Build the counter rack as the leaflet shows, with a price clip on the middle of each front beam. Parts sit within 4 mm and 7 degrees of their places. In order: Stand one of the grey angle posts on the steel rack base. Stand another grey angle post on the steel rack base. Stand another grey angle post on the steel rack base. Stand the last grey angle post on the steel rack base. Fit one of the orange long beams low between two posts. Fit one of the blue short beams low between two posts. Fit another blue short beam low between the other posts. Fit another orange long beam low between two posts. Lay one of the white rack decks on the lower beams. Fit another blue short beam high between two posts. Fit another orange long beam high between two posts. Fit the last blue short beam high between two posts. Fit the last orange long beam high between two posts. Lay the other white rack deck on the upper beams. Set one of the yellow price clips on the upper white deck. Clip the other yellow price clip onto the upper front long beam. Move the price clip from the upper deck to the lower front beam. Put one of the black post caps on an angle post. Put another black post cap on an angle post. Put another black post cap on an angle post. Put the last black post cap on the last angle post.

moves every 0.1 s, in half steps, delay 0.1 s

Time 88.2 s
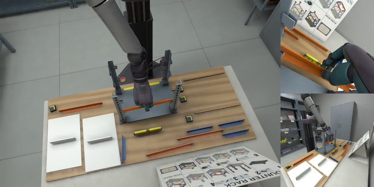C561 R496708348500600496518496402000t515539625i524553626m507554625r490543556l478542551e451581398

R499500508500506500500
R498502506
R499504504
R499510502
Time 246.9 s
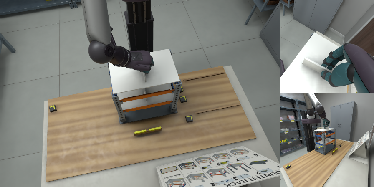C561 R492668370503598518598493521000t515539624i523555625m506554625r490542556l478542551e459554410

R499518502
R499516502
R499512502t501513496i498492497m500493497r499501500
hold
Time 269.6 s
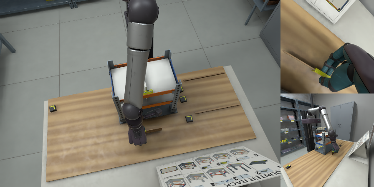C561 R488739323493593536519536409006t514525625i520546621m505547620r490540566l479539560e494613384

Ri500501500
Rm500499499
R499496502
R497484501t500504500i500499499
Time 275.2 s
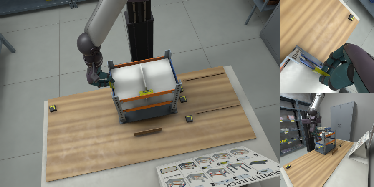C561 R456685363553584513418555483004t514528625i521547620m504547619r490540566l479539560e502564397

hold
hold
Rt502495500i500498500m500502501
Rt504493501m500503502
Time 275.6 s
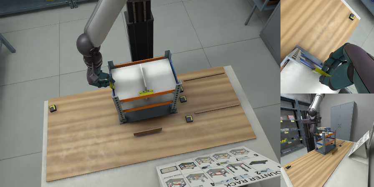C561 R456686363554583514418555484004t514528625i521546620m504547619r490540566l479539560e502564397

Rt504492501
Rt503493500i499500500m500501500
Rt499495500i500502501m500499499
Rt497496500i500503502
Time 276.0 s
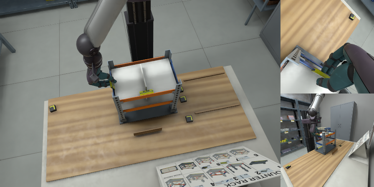C561 R456686363554583514418555484015t518518626i520546620m504549620r490540566l479539560e502564397

Rt497495500i500503502
Ri500502501
Ri500500499
Rt499497499i500499499
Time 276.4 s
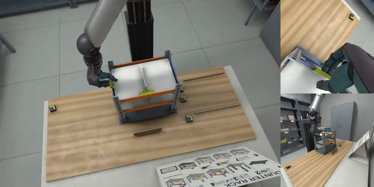C561 R456686363554583514418555484020t515514626i520549622m504549620r490540566l479539560e502564397

Rt499497499
Rt499497499
hold
R499496502t500499500
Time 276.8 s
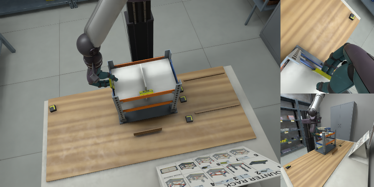C561 R456686363554583514418555484023t514510625i520548621m504549620r490540566l479539560e502564397

R491486501
R484468499
R476438496
R476410496t500501500e506460525
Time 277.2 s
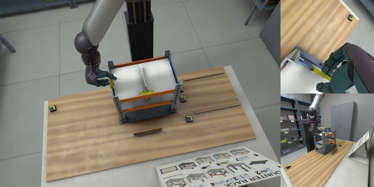C561 R454683363553583514418555484023t514510625i520548621m504549620r490540566l479539560e502563397

R484398499e514454534
R493404502e516456535
R499436502e511470525
R499468502e505486510
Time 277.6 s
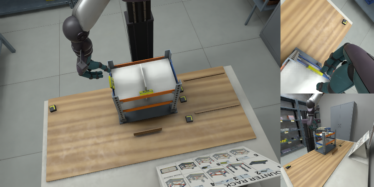C561 R451666362553583513418555483023t514510625i520548621m504549620r490540566l479539560e503555403

hold
hold
hold
B499500500
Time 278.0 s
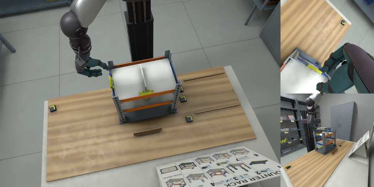C561 R451664362553583514418555484023t514511625i520548621m504549620r490540566l479539560e504553404

B493505500
B481514500
B468524499
B460530499
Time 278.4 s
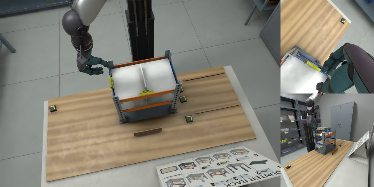C561 R453665367554583514418556484023t514511625i520548621m504549620r490540566l479539560e505553408

B457532499
B460530499
B468524499
B481514500
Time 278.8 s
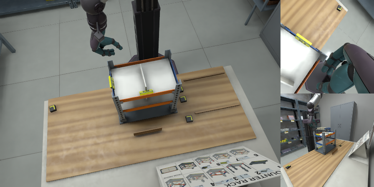C561 R463664388554583513418555484023t514511625i520548621m504549620r490540566l479539560e514553428

hold
hold
hold
hold
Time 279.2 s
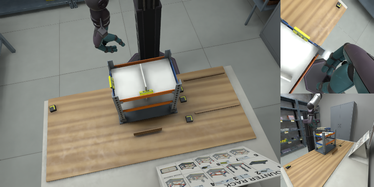C561 R464664390554583514418555484023t514511625i520548621m504549620r490540566l479539560e517554432

hold
hold
hold
hold
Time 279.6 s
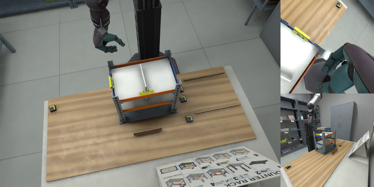C561 R464664391554583513418555484023t514511625i520548621m504549620r490540566l479539560e517553433

hold
Rt500499500i500505502m500498498
Rt500493501i500523507m501493489
Rt500484500i497542506m502490472
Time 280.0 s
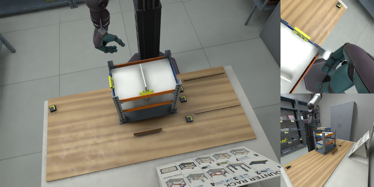C561 R464664391554583513418555484024t514510625i520550622m504547619r490540566l479539560e517554433

Rt501480498i497547501m502495463
Rt501485497i495536496m501501470
hold
hold
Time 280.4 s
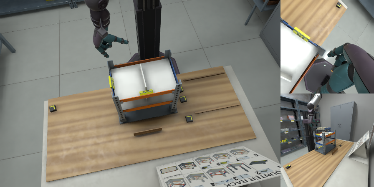C561 R464664391554583513418555484067t515490624i516602625m506541579r490540566l479539560e517553433

Rm500502497
Rt500506501i500497501m500502497
R498498499497510503500t500517501i500488501
R496498492494522506500i500488501
R494498487492534512500t500512500i500489499
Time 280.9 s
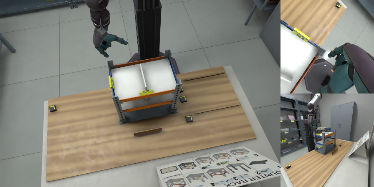C561 R464664391553584511417554486055t515499624i515595626m506544574r490540566l479539560e517553433

R493498483491540514500i500497499
R491498482490542516500i500496500
R494498481490544516500
R494498481490544516500
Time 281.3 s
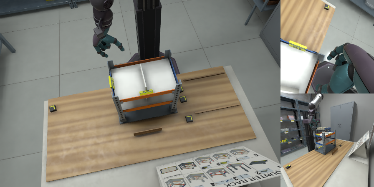C561 R463664387547588495412547503044t515507624i515588625m506544574r490540566l479539560e523555433

R494498481492544516500
R492498480494544517500
R494498479494544517500
R494498479496544520500
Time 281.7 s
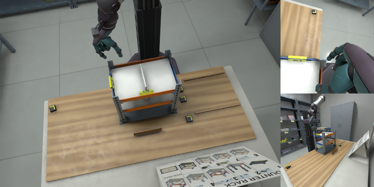C561 R461664382532592478412538529043t515507624i515586626m506544574r490540566l479539560e533563431

R495498477497544520500e555566487
R495500477498544518500e549572485
R495500477500544519500
R493500477501544517500
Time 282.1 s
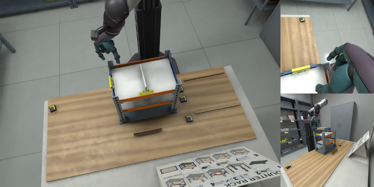C561 R460664378517594471418529548043t515507624i515586626m506544574r490540566l479539560e540571430

R493498477503544518500
R493498477503544518500
R493500477504544518500
R493500477505544516500
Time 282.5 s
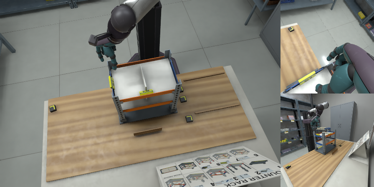C561 R458664372496596471433519571043t515507624i515586626m506544574r490540566l479539560e544586426

R492500474507544517500
R492504474507544517500
R492508474509542516500
R492520472509542516500
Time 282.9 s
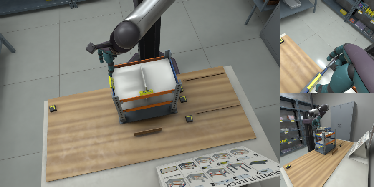C561 R456664368481596477450510586043t515507624i515586626m506544574r490540566l479539560e541593422

R492532472510544514500
R494542475509540511500
R492546480508534509500
R494534487506522506500
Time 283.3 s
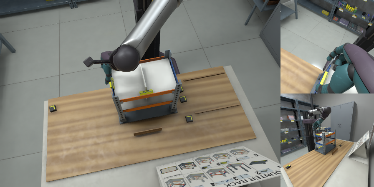C561 R455671363468594491475501597043t515507624i515586626m506544574r490540566l479539560e526606416

R497518497503512503500
hold
hold
hold
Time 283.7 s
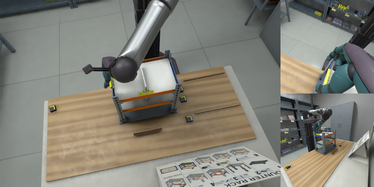C561 R454673363466594495480499598043t515507624i515586626m506544574r490540566l479539560e522609415

R508518503
R513538504499500497500
R519550506
R517546506499500497500e507528504
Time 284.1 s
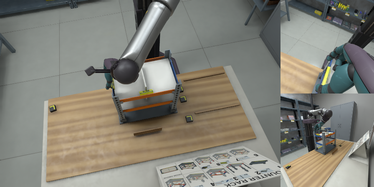C561 R456677363467594494480499598043t515507624i515586626m506544574r490540566l479539560e522610415

R513530506
hold
hold
hold
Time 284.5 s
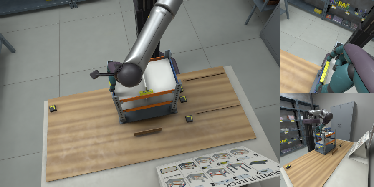C561 R458682363467594494480500598043t515507624i515586626m506544574r490540566l479539560e523613415

Rt500505500i500495500
hold
Rt500505500
Rt500504500i500495500
Rt500504500i500495500
Rt500499500i500499500
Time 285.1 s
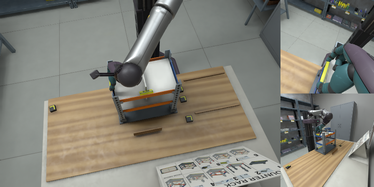C561 R458682363467594494480500598035t515512624i515581626m506544574r490540566l479539560e523613415

Rt500504500i500496500m500500499r500500499l500500499
Rt500507500i500494500m500500497r500500497l500500497
R497496501
R491480501t500509499i500492499m500500497r500500497l501500497
R484462499i501492499m500500497r500500497l501501497
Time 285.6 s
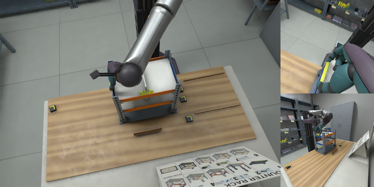C561 R458682363467594494480500598034t515513625i515580626m506544571r490540563l479539557e523613415

R479450499m500500497
R479450499m500500497r500500497l500500498
R485466501m500500497l500501498
hold
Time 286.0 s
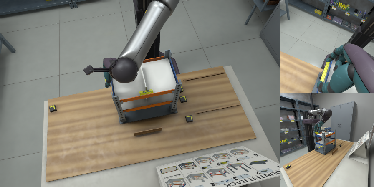C561 R455674363467594494480500598034t515513624i515580626m506544568r490540560l479540554e522610415

Rm500500497r500501498
R499498502
hold
R501494504500498500500
R511478512499486502500m500501500r499502499l500501499
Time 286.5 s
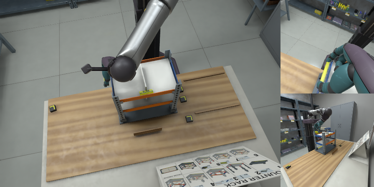C561 R454673363467594494480500598034t515513624i515580626m506544564r490541558l479541553e521608415

R520458522499472504500
R532448532498462506500
R533450539497456508500e623468550
R535464541497454508500e618476556
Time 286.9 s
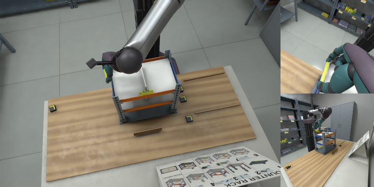C561 R457668365467594489468500595034t515513624i515580626m506545564r490542557l478542552e533604418

R533480541497452508500e610480562
R533490541497452508500e600482565
R533498541497452508500e592488567
R533498541496452507500
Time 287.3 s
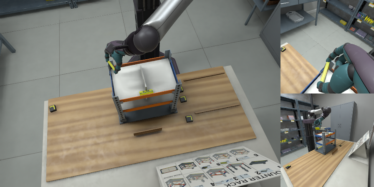C561 R463663371468592478442500581034t515513624i515580626m506545564r490543557l478542552e553600428

R533498539494454504500
R531498540494454504500
R531500540494454504500
R531500540494452504500
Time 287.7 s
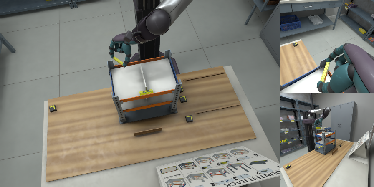C561 R470663377473590466421500562034t515513624i515580626m506545564r490543557l478542552e567595440

R532500538494452504500
R530498537494452504500
R530500537492454504500
R529500539493454502500
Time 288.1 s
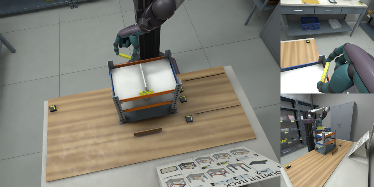C561 R477663384484588456406499533034t515513624i515580626m506545564r490543557l478542552e574584454

R527504539493452502500t501508499i500492499
R527510539494452500500
R526522536494454500500
R527538534494456500500
